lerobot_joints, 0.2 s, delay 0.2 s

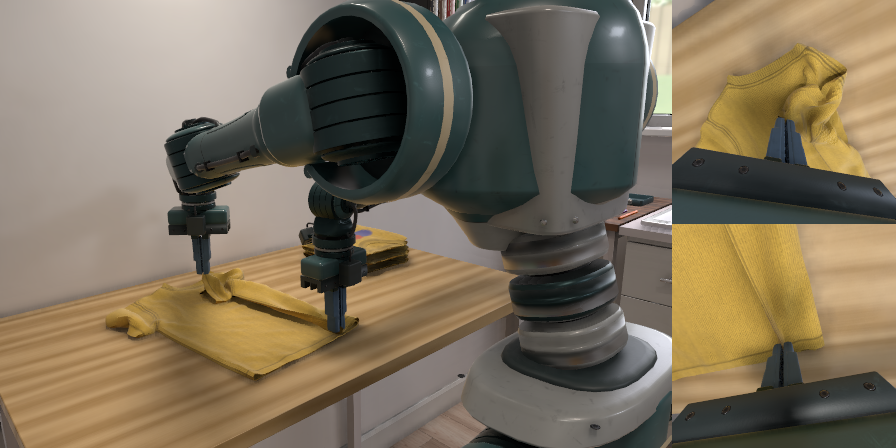R joints 69 10 -98 105 -113 85 91, 317 35 822, 0 0 -100, 11 -99 0, 2. L joints 77 4 -80 32 75 -83 -10, 629 113 864, 1 1 -100, -61 -79 -1, 2. Torso joints 404. Base. Camera -305 561 1186, 74 -63 -23, -65 -76 -2
{"right_j1.pos": 69.0, "right_j2.pos": 10.0, "right_j3.pos": -97.9, "right_j4.pos": 104.8, "right_j5.pos": -112.8, "right_j6.pos": 84.7, "right_j7.pos": 91.1, "right_grip.pos": 2, "left_j1.pos": 76.7, "left_j2.pos": 4.0, "left_j3.pos": -79.9, "left_j4.pos": 31.7, "left_j5.pos": 74.6, "left_j6.pos": -83.0, "left_j7.pos": -10.0, "left_grip.pos": 2, "t1.pos": 403.8, "forward.pos": 0.0, "left.pos": 0.0, "turn_left.pos": 0.0}

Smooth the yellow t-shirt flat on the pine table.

{"right_j1.pos": 69.2, "right_j2.pos": 10.1, "right_j3.pos": -97.8, "right_j4.pos": 105.1, "right_j5.pos": -112.7, "right_j6.pos": 84.8, "right_j7.pos": 91.1, "right_grip.pos": 3, "left_j1.pos": 77.0, "left_j2.pos": 3.4, "left_j3.pos": -79.8, "left_j4.pos": 30.7, "left_j5.pos": 74.7, "left_j6.pos": -83.3, "left_j7.pos": -10.5, "left_grip.pos": 3, "t1.pos": 403.8, "forward.pos": 0.0, "left.pos": 0.0, "turn_left.pos": 0.0}
